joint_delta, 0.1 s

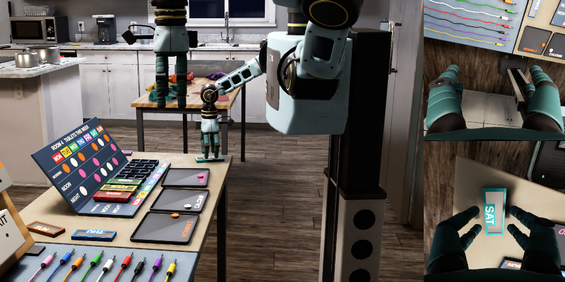R joints 90 110 -121 107 -100 61 81, 260 -535 34, 0 0 -100, -13 99 0, 48, tips 19 -32 131, 19 32 131, -19 32 131, -19 -32 131. L joints 2 125 20 116 -49 93 -58, 358 311 400, 0 0 -100, 0 -100 0, 112, tips 19 66 131, 19 -66 131, -19 -66 131, -19 66 131. Torso joints 734. Base. Camera 318 1277 572, -3 -96 -26, -100 4 -1

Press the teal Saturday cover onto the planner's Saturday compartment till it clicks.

R491472470476505463502500t500501500i500500500m500500500r500500500 L501500500500500500500500 B500500500
